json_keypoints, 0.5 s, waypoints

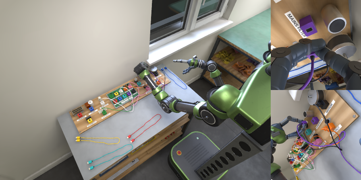R 564 -69 1026, 68 37 -63, -44 -47 -76, 126, tips 0 -75 146, 12 74 146, -12 74 146. L 749 120 901, 3 -41 -91, 87 -45 23, 0, tips 0 6 143, 12 5 141, -12 -17 147. Base. Camera -43 768 1995, 51 -33 -79, -57 -82 -2
{"right": {"points": [482.0, -113.5, 1101.0, 596.5, -34.5, 1081.5, 531.7, -103.2, 970.0], "thumb": [0.0, -75.3, 145.5], "index": [11.5, 73.5, 146.4], "middle": [-11.5, 74.1, 146.5]}, "left": {"points": [745.8, 169.1, 1010.0, 757.8, 115.3, 903.0, 740.5, 124.2, 898.4], "thumb": [0.0, 6.2, 143.0], "index": [11.5, 4.7, 141.1], "middle": [-11.5, -17.0, 147.2]}, "base": [0.0, 0.0, 0.000]}

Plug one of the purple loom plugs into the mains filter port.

{"right": {"points": [481.9, -113.7, 1101.1, 596.4, -34.7, 1081.5, 531.5, -103.4, 970.1], "thumb": [0.0, -75.4, 145.5], "index": [11.5, 73.8, 146.3], "middle": [-11.5, 73.8, 146.2]}, "left": {"points": [765.5, 168.9, 991.0, 762.1, 113.7, 884.0, 744.4, 122.8, 881.8], "thumb": [0.0, -6.7, 137.1], "index": [11.5, 9.7, 138.1], "middle": [-11.5, 10.0, 133.2]}, "base": [0.0, 0.1, 0.000]}
